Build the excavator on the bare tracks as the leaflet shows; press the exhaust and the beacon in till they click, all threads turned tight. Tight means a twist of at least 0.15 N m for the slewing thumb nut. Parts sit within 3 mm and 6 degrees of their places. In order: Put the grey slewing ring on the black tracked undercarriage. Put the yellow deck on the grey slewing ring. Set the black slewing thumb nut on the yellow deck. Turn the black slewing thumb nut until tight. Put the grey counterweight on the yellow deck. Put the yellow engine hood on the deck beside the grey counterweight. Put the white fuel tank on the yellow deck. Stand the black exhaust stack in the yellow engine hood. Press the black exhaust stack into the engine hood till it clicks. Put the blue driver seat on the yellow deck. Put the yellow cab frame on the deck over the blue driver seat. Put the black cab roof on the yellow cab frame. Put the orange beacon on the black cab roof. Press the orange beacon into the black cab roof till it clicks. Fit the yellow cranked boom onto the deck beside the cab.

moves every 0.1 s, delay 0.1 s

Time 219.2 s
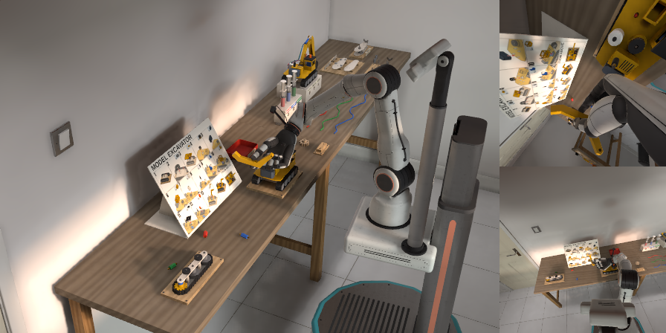C532 R503814768437489423484599500004t523548677i522584678m510564588r486561579l469559572e612728755

hold
hold
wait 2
R500500499
hold
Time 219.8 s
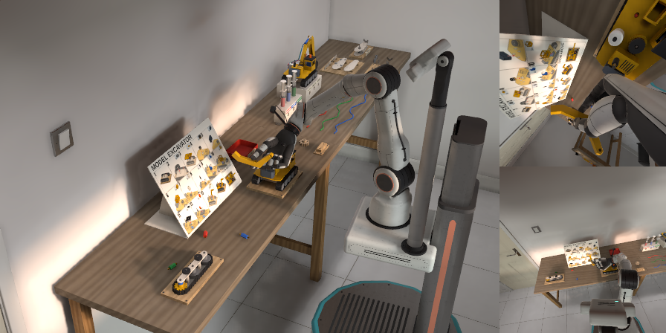C532 R503814768437490423484599500004t523548677i522584678m510564588r486561579l469559572e612728755

R501500499
hold
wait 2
R505499503495505497500
R509499507490510493500
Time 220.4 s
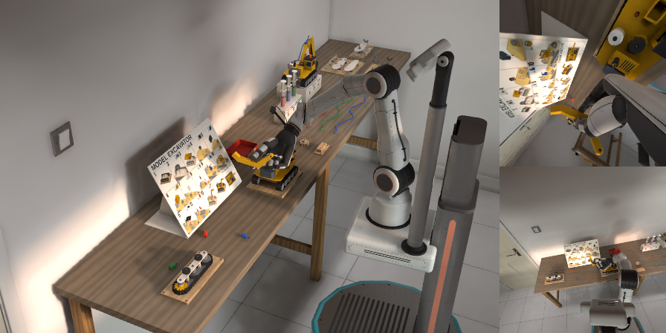C532 R503815768437490423484599500004t523548677i522584678m510564588r486561579l469559572e612728755

R512499509487512491500
R511499509487511491500
R510499509487511492500
R510498508487511492500t501511497i502488496
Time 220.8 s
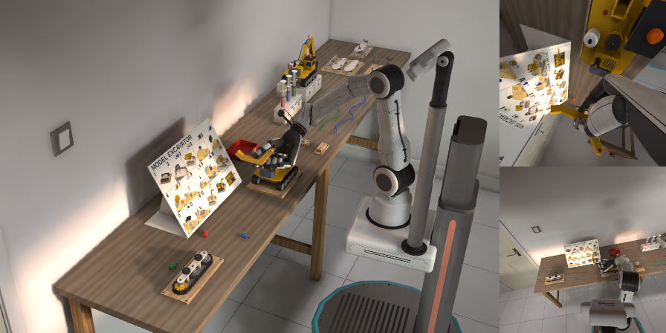C532 R506814772424486436494599485004t523548677i522584678m510564588r486561579l469559572e616727753

R510498508488511492500t500509498i501490497
R510498509487511492500t501510497i502489497
R509498509487511493500t501512496i502487496
R509498509486511493500t501509497i502490497
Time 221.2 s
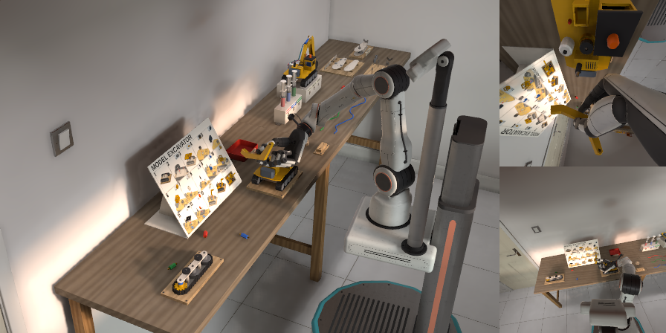C532 R509814777414485451501595468004t522548677i522584678m510564588r486561579l469559572e619726751

R509498508486510493500t501511497i502488496
R508498509487510493500t501510497i502489496
R508498509487510493500t501512497i502487496
R508497510486511493500t501514496i502485495
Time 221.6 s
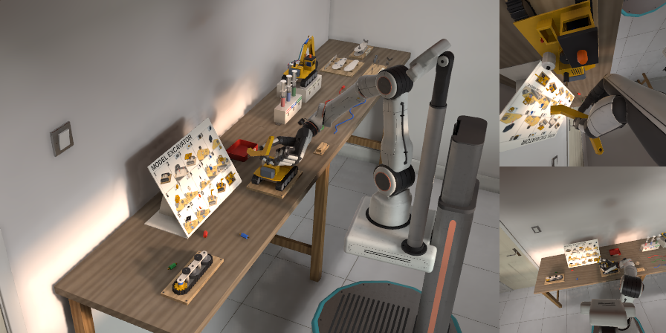C532 R513813782405487471505584446004t523548677i523584678m510564588r486561579l469559572e622726749

R508497510486510494500t501517495i502483494
R508498510485510494500t502519494i503481493
R507497511485510494500t502521493i503479492
R507496511485510494500
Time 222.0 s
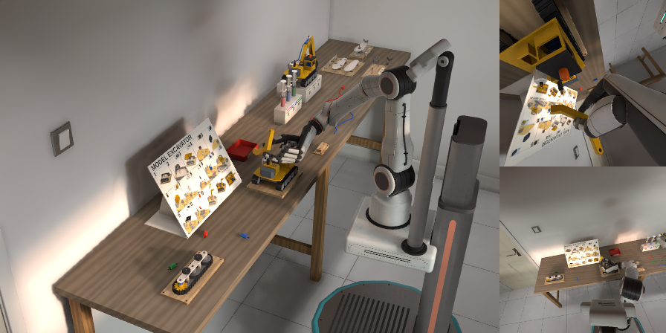C532 R516813788401493489503570429004t523549677i523584678m510564588r486561579l469559572e624725747

R507497511486510494500
R506497511486510495500t502520494
R506497512485510495500
R506497513484510495500
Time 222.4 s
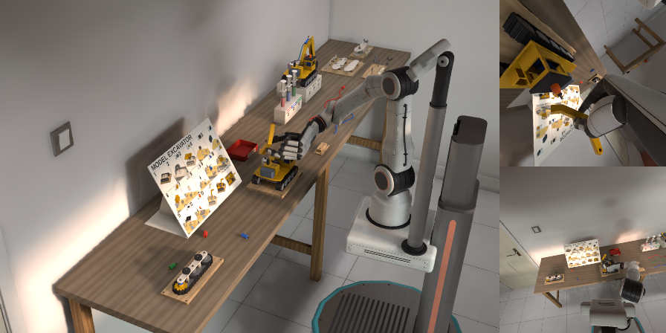C532 R519812794400502505497552415003t523549676i522583678m510564588r486561579l469559572e625725745

R506496513484510495500
R506496513485510495500
R506496513485509496500
R507496514485509496500
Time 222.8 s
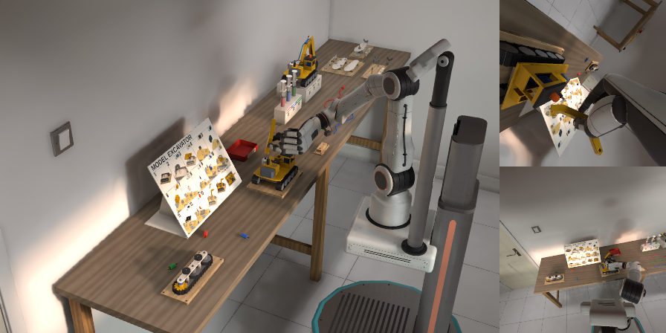C532 R521811799402511517488533406003t523549677i522583678m510564588r486561579l469559572e626725745

R507496514484509496500
R506496515484509496500
R506498516484509496500
R507498516484509497500
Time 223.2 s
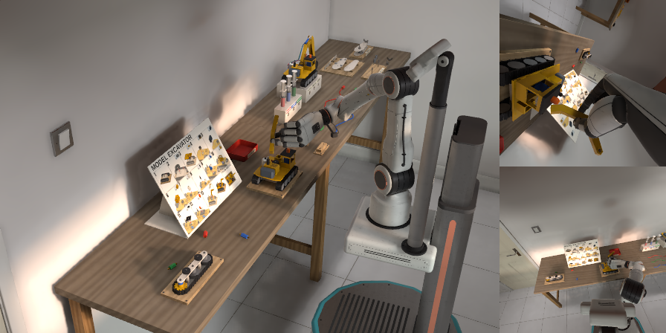C532 R525810806406523526476510403003t523549677i522583678m510564588r486561579l469559572e626725746

R507498516484509497500
R507500517484509497500
R507503517484509498500
R507505517484509498500
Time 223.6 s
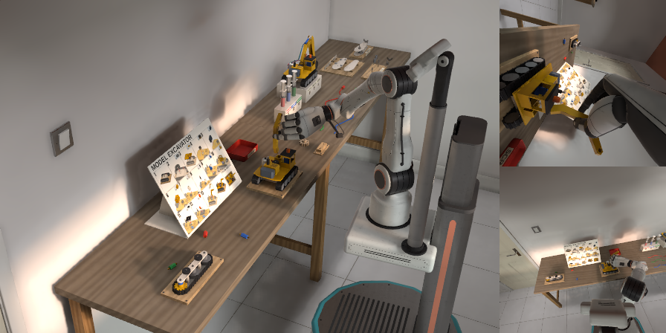C532 R528810815412537530462485409004t523549677i522583678m510564588r486561579l469559572e625726749

R505509514486508498500
R504513509488507499500
R502510504494504500500
hold
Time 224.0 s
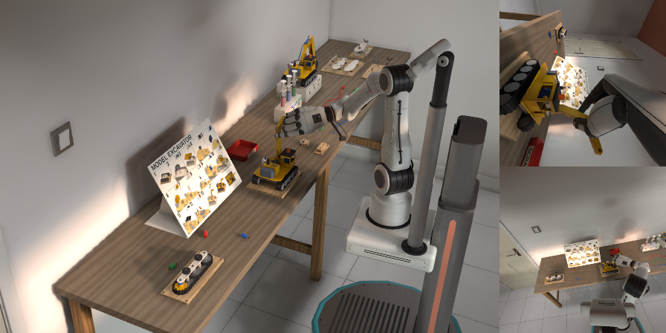C532 R531815821417546530452467419004t523549677i522583678m510564588r486561579l469559572e624727755

hold
Rt500514496i502485495
Rt500508498i502491497
R501501500501501501500
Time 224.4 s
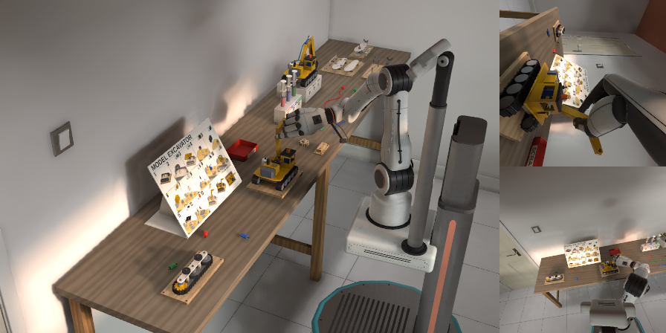C532 R531816821417546531451466420004t523549677i522583678m510564588r486561579l469559572e624727755

R501502501502501502500
R501503501502501502500
R500503500
R500502499
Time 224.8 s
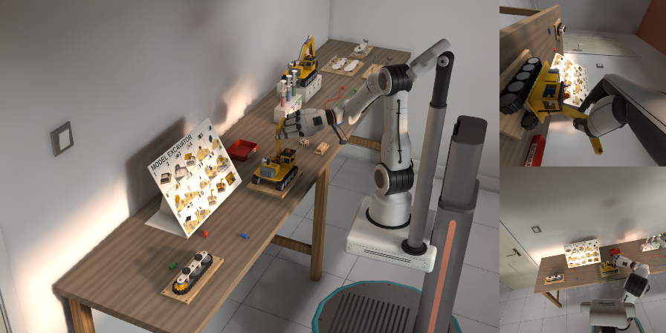C532 R531817822416544533451466420005t522548677i523584678m510564588r486561579l469559572e624727756

R500502499
R499501499
R498500499
R498500499500500501500
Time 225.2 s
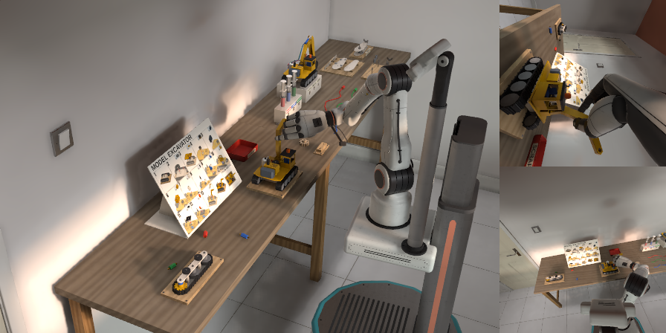C532 R531818822416544533451466420005t522548677i523584678m510564588r486561579l469559572e623727756

R499501499499500502500
R501502499498500504500
R503503500498499506500
R505504502498499507500
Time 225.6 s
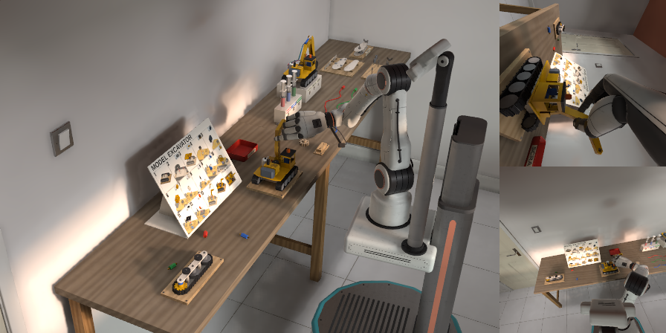C532 R530819821415542533452464420005t522548677i523584678m510564588r486561579l469559572e623727758

R506505502497500507500t501511497i501490497
R506505501497500507500t501510497i501491497
R506505502498500507500t501512497i501489497
R506505502498500507500t501511497
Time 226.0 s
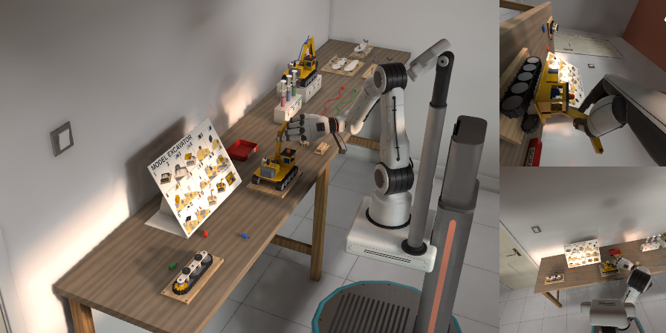C532 R533820822411534531456456422004t522548677i523584678m510564588r486561579l469559572e622730766

R505504502498500506500t501509497i501491497
R503502501i501490497
hold
hold
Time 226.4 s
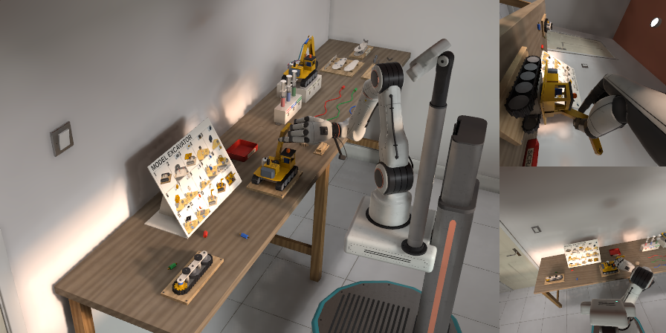C532 R535822823409527530460451423005t523548677i522584678m510564588r486561579l469559572e621732773

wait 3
R500500499
hold
hold
R500499499
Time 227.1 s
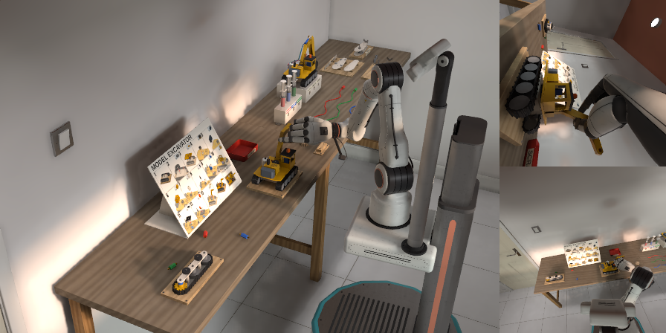C532 R534822823409527530460451423005t523548676i522584678m510564588r486561579l469559572e621732773

hold
hold
R501501501499499502500
R502502502498498503500
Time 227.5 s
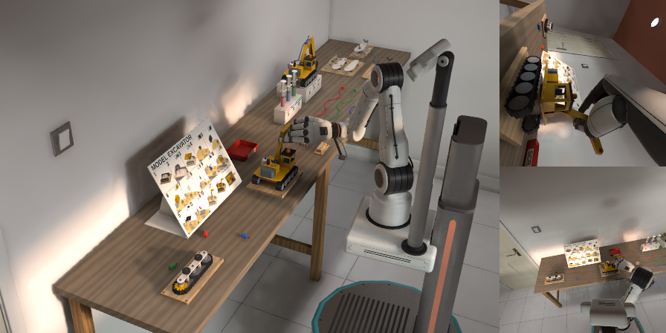C532 R534822823409527530460451423005t522548676i522584678m510564588r486561579l469559572e621732773

R501504501t501511498i502490497
R500506500t501509498
R500507499
R500506499
